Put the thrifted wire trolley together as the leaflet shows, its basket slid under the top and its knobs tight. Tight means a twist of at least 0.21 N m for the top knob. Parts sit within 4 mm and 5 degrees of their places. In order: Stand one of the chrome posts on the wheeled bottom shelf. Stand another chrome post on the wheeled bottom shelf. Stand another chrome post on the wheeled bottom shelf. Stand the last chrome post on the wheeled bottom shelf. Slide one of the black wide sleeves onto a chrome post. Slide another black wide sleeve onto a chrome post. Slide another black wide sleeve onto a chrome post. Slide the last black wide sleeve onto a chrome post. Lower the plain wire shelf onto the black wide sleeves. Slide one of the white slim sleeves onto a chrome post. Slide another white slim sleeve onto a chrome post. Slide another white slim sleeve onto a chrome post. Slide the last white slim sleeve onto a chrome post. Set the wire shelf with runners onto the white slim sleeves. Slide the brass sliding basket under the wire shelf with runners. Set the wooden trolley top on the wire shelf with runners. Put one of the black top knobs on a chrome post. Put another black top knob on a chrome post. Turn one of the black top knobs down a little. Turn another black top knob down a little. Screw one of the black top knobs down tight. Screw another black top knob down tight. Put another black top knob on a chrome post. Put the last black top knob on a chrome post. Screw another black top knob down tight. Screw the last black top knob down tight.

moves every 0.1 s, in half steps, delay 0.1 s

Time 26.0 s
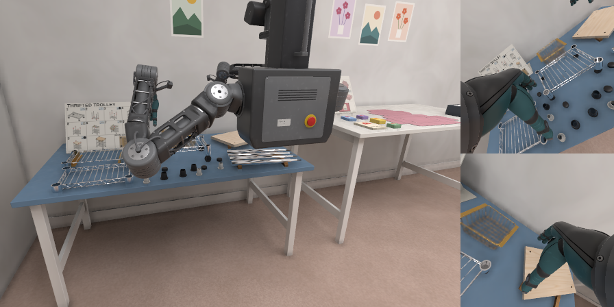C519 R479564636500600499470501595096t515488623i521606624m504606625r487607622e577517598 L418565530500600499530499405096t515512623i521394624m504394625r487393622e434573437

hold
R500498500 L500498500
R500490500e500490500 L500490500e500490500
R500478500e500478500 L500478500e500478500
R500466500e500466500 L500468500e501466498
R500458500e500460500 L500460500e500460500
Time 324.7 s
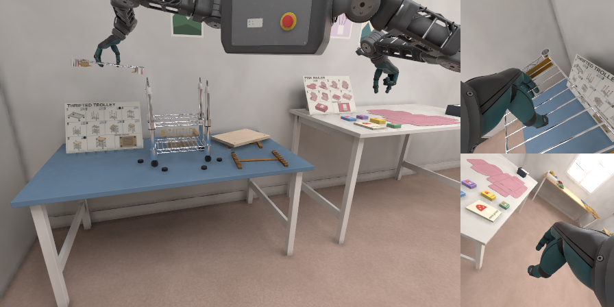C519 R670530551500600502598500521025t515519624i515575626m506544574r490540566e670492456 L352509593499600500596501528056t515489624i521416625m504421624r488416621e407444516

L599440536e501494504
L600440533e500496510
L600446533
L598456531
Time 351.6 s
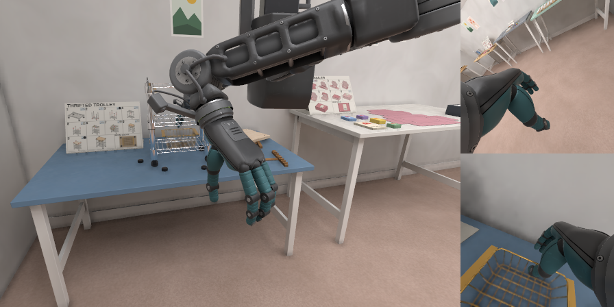C519 R414608676474596493473500596041t515519624i521574625m504575625r487575621e511519630 L502557346500600499428501570074t515497625i521409625m504409625r487409622e568479359

R500546500
R502538501
R502528501
R500518500
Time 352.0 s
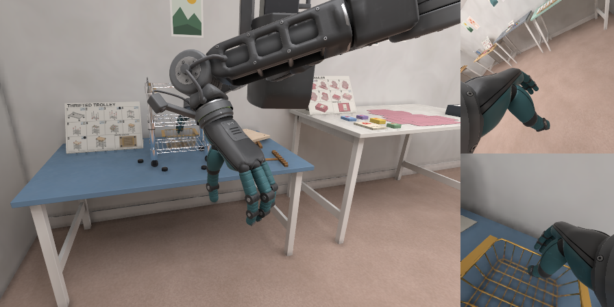C519 R414617676474596493473500596041t515519624i521574625m504575625r487575621e509527627 L502557346500600499428501570074t515497625i521409625m504409625r487409622e568479359

R500508500
hold
R500500500
hold
hold
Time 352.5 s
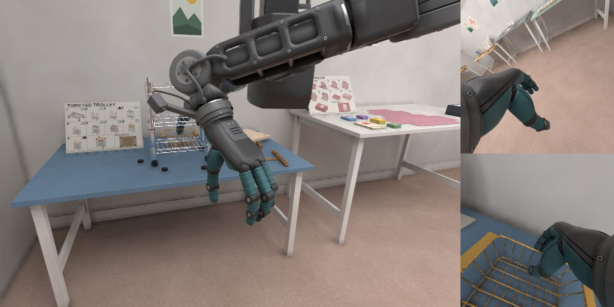C519 R414618676474596493473500596041t515519624i521574625m504575625r487575621e508529626 L502557346500600499428501570074t515497625i521409625m504409625r487409622e568479359

Rt500505500i500496500m500496500r500495500
hold
Ri500496500m500496500r500495500
Rt500504500i500496500m500496500r500495500
Rm500496500r500495500
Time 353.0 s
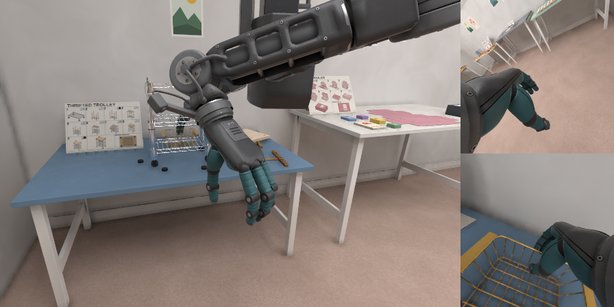C519 R414618676474596493473500596032t515524624i521570625m504570625r487570621e508529626 L502557346500600499428501570074t515497625i521409625m504409625r487409622e568479359

Rt500503500i500496500m500496500r500495500
Rt500504500i500496500m500496500r500495500
Ri500496500m500496500r500495500
Rt500504500i500496500m500496500r500495500
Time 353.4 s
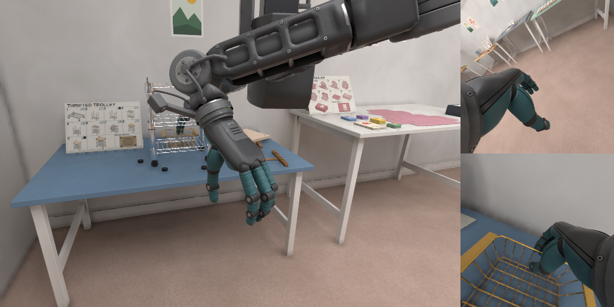C519 R414618676474596493473500596023t515528624i521565625m504565625r487564621e508529626 L502557346500600499428501570074t515497625i521409625m504409625r487409622e568479359

Rt500504500i500496500m500496500r500495500
Rt500504500i500496500m500496500r500495500
Rt500504500i500496500m500496500r500495500
Rt500504500i500496500m500496500r500495500
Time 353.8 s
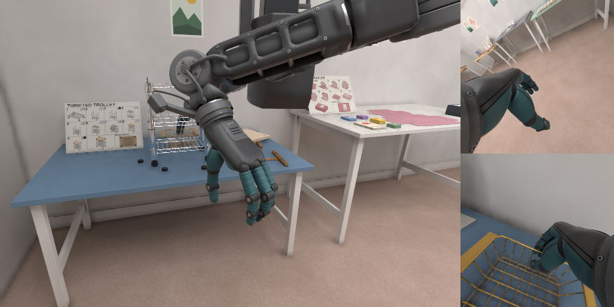C519 R414618676474596493473500596013t515532624i521560625m504560625r487557622e508529626 L502557346500600499428501570074t515497625i521409625m504409625r487409622e568479359

Rt500504500i500496500m500496500r500495500
Rt500504500i500496500m500496500r500496500
Rt500504500i500496500m500496500
Rt500504500i500496500m500496500
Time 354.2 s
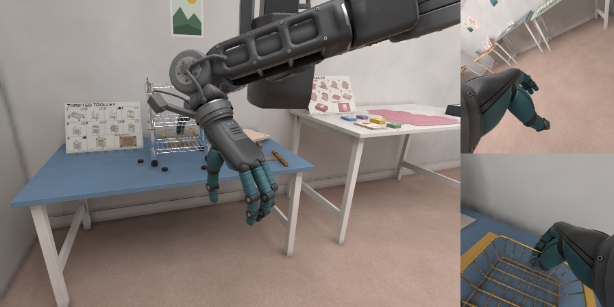C519 R414618676474596493473500596004t515537624i521556625m504555625r487552622e508529626 L502557346500600499428501570074t515497625i521409625m504409625r487409622e568479359

Rt500504500i500495500m500496500
Rt500504500m500497500
Rt500504499i500498499m500499500r500497500
R500500500t501516494i499492496m500497498
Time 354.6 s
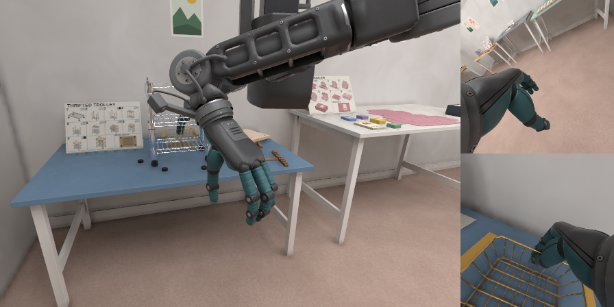C519 R414618676474596493473500596000t515540625i521552626m504552625r487551622e508529626 L502557346500600499428501570074t515497625i521409625m504409625r487409622e568479359

Rt502520491i499489495m500496497
R500498500t501510495i500494497m500498498
Rt501501500i500497499m500499500r500498500
Rt501499500i500497499
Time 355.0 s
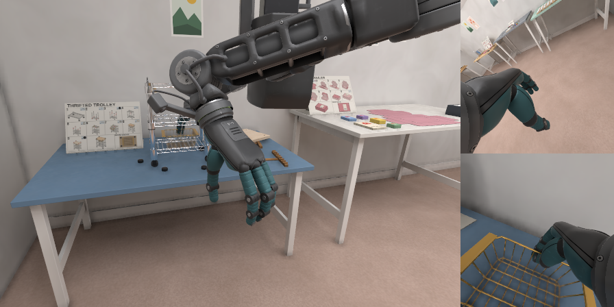C519 R414618676474596493473500596000t514544623i521553625m504551624r487548622e508529626 L502557346500600499428501570074t515497625i521409625m504409625r487409622e568479359

Rr500503500
Rr500499500
Rr500499500
Rr500498500
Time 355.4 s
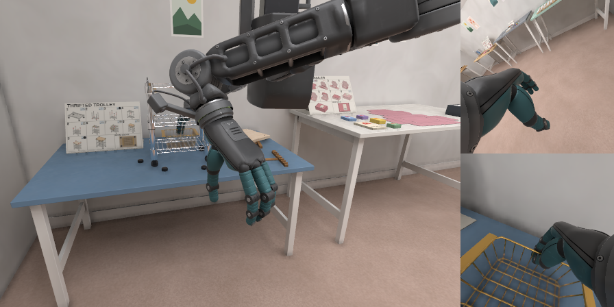C519 R414618676474596493473500596000t515542623i521552625m504551625r487548622e508529626 L502557346500600499428501570074t515497625i521409625m504409625r487409622e568479359

hold
R500496500
R500492500
R500482500
R499468497
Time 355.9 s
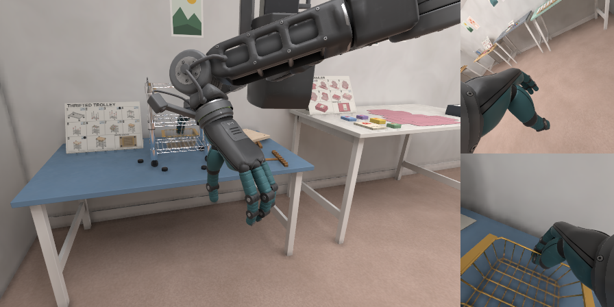C519 R414617676474596493473500596000t515542623i521552625m504551625r487547622e508528626 L502557346500600499428501570074t515497625i521409625m504409625r487409622e568479359

R500448500
R499432502t502514495i500492497m500496498
R499432502t504527487i499485493m501493496
R500448500t506537478i498479489m501489493
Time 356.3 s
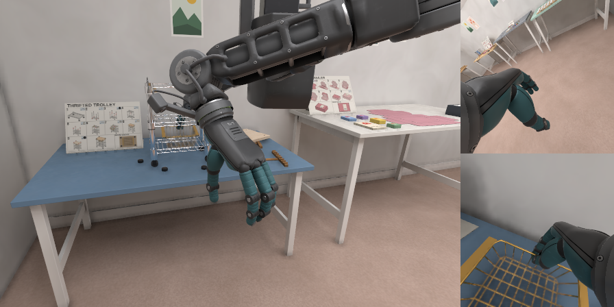C519 R414608676474596493473499596000t515542623i521551625m504551625r487547622e511521629 L502557345500600499428501570074t515497625i521409625m504409625r487409622e568479359

R501468498t506536479m501488493
R500484500
Rt507531482m503490495
hold
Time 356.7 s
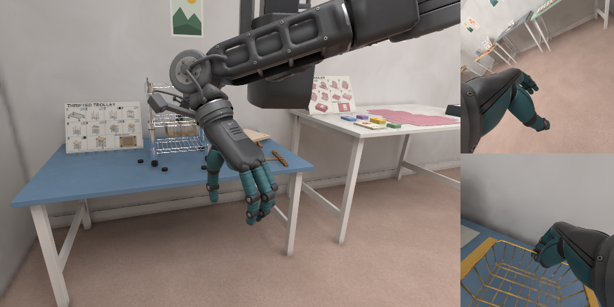C519 R414601676474596493473499596000t513548621i521551625m502550624r487547622e512515631 L502557346500600499428501570074t515497625i521409625m504409625r487409622e568479359

hold
hold
R500482500
R500460500
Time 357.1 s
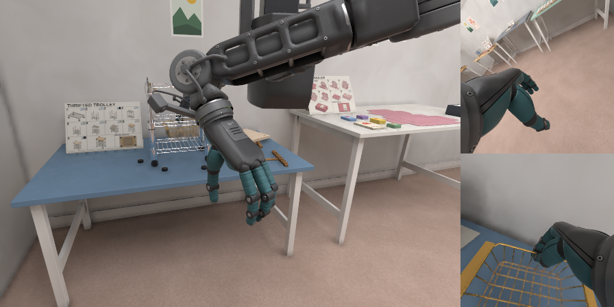C519 R414601676474596493473499596000t514548622i521552625m506551625r487548622e512515631 L502557346500600499428501570074t515497625i521409625m504409625r487409622e568479359

R501428503
R501404503500498500500t506530481
R500384504502498501500
R501378503
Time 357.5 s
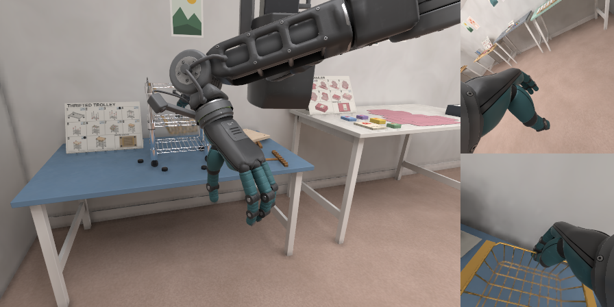C519 R414589676473596494473499596000t514548622i521552625m506551625r487548622e514504633 L502557346500600499428501570074t515497625i521409625m504409625r487409622e568479359

R499378497503498499500
R494382487503498499500
R488388471506496501500
R481392455506496501500
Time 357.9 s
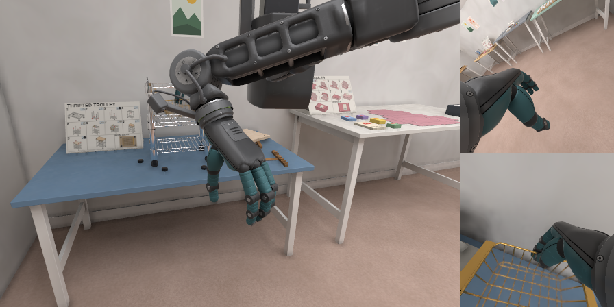C519 R413565676473596496472496596000t514548621i522552625m506552625r487548622e516485632 L502557346500600499428501570074t515497625i521409625m504409625r487409622e568479359

R480398445508496503500
R478408444506496501500
R485430455506496501500
R490452470
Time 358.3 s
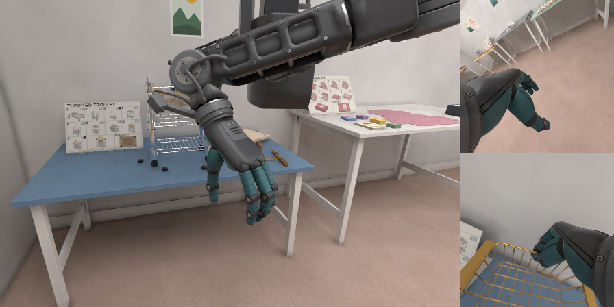C519 R409544666471596501469490595000t514548621i522552625m506552625r487548622e518474630 L502557346500600499428501570074t515497625i521409625m504409625r487409622e568479359

R495476485
hold
hold
hold
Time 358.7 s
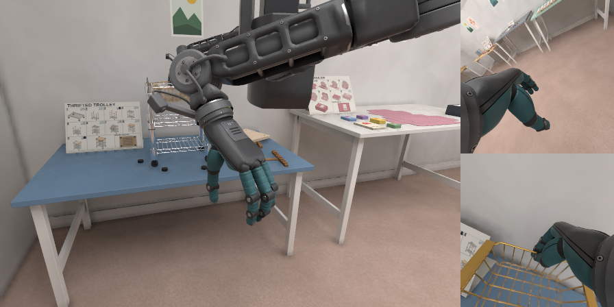C519 R408538662470596502468488594000t514548621i522552625m506552625r487548622e519472629 L502557346500600499428501570074t515497625i521409625m504409625r487409622e568479359

hold
R500500493494504499500
R502500482488508497500
R504500472482510496500
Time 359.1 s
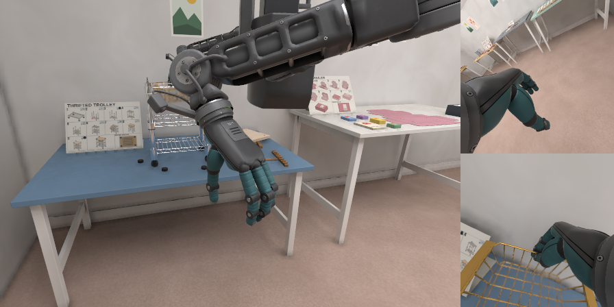C519 R408538662471596501469489594000t514548621i522552625m506552625r487548622e519472629 L502557346500600499428501570074t515497625i521409625m504409625r487409622e568479359

R506502464480510494500e496500500
R507502462484508495500e497494498
R506500464
R503498469497504498500
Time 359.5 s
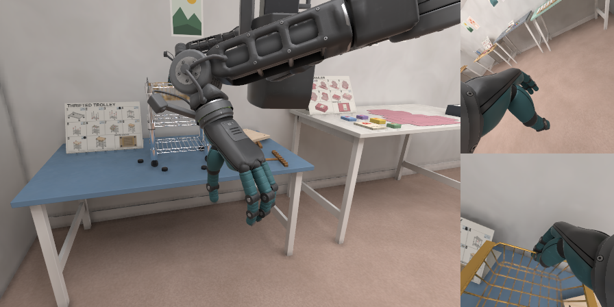C519 R409539655473596492475501597000t514548621i522552625m506552625r487548622e518472629 L502557346500600499428501570074t515497625i521409625m504409625r487409622e568479359

R500498474498504499500
R499498478498506499500
R504500479498506499500
R509500478500508500500
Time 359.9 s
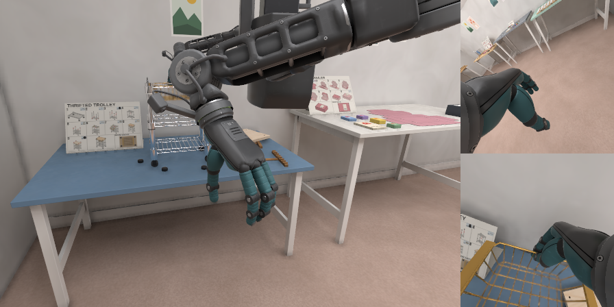C519 R410539650474596492478503598000t514548621i522552625m506552625r487548622e518471629 L502557346500600499428501570074t515497625i521409625m504409625r487409622e568479359

R515500476500508500500
R514500481498508499500r502493496
R511498486
hold
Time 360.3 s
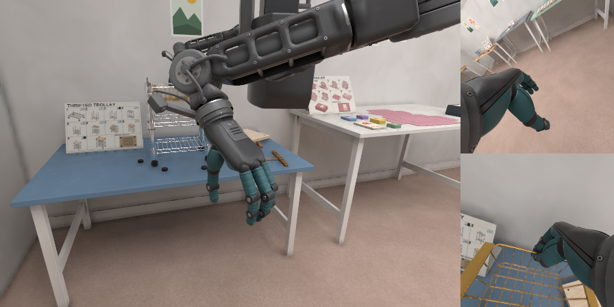C519 R412539645473596493483502599000t514548621i522552625m506552625r487548622e518470628 L502557346500600499428501570074t515497625i521409625m504409625r487409622e568479359

R502498497r501497498
Rr500498499
R500500500500502500500
Rr500498499
